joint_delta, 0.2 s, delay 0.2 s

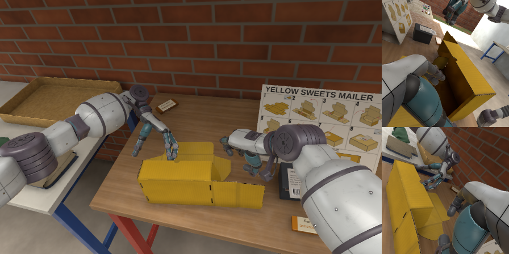R joints 81 66 -57 103 100 -51 -31, 718 -288 204, 11 16 -98, 54 81 20, 27, tips 24 25 134, 25 91 135, 9 54 93. L joints 97 11 -82 30 132 -105 -43, 750 36 120, -83 -1 -56, -8 99 9, 119, tips 21 12 152, 30 -128 154, 6 -128 155. Torso joints 471. Base. Camera 239 -357 835, 66 28 -69, 28 -95 -12

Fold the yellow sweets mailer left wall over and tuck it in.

R500500500500500500500499t500500500i500500500m500501499 L486549485602517547527482t500491501i500510501m500511500 B500500500
